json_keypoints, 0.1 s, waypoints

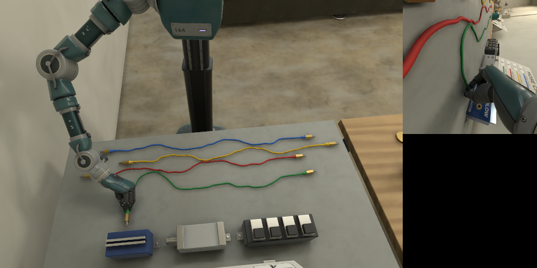R 616 -186 14, 72 14 -68, -18 98 0, 0, tips 15 41 125, 17 54 126, 7 43 67, -10 41 60, -21 40 54. Base. Camera 843 141 910, -53 -8 -85, -10 99 -4
{"arm": {"points": [529.8, -201.9, 95.5, 618.0, -195.5, 13.7, 614.3, -175.8, 13.7], "thumb": [15.3, 40.8, 125.1], "index": [16.5, 54.2, 125.9], "middle": [6.7, 43.4, 67.4], "ring": [-9.6, 41.2, 60.3], "little": [-21.4, 39.8, 54.4]}, "base": [0.0, 0.0, 0.000]}

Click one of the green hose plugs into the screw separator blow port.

{"arm": {"points": [529.5, -201.9, 96.0, 618.6, -201.0, 14.2, 613.1, -171.1, 14.2], "thumb": [15.4, 28.1, 124.1], "index": [14.9, 64.6, 125.7], "middle": [6.7, 43.1, 74.1], "ring": [-9.6, 39.8, 65.8], "little": [-20.7, 39.3, 59.0]}, "base": [-0.1, -0.4, 0.000]}
